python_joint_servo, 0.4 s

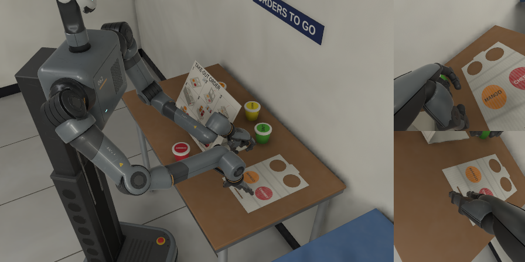R joints 36 15 -52 68 41 -70 -17, 537 -52 69, -20 -40 -90, 40 80 -45, 47, tips 71 87 86, 34 144 95, 6 156 97, -22 148 93. L joints 11 13 -34 86 -19 -80 80, 553 177 118, -1 0 -100, -75 -66 1, 18, tips 17 -23 107, 26 -70 109, 6 -44 75, -13 -40 67. Torso joints 871. Base. Camera 665 -997 1287, -18 72 -67, 98 21 -4
right.servo_j([0.623, 0.263, -0.904, 1.185, 0.712, -1.222, -0.299])
right.gripper.move(0.047)
right.move_thumb(0.071, 0.087, 0.086)
right.move_index(0.034, 0.144, 0.095)
right.move_middle(0.006, 0.156, 0.097)
right.move_ring(-0.022, 0.148, 0.093)
left.servo_j([0.188, 0.224, -0.587, 1.507, -0.340, -1.399, 1.396])
left.gripper.move(0.018)
left.move_thumb(0.017, -0.023, 0.107)
left.move_index(0.026, -0.070, 0.109)
left.move_middle(0.006, -0.044, 0.075)
left.move_ring(-0.013, -0.040, 0.067)
torso.move(0.871)
base.move(0.000, 0.000, 0.000)

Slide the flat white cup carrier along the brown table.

right.servo_j([0.620, 0.229, -0.924, 1.079, 0.712, -1.142, -0.334])
right.move_index(0.034, 0.146, 0.093)
right.move_middle(0.006, 0.157, 0.098)
left.servo_j([0.187, 0.224, -0.587, 1.508, -0.341, -1.400, 1.396])
left.move_thumb(0.017, -0.022, 0.107)
left.move_middle(0.006, -0.043, 0.075)
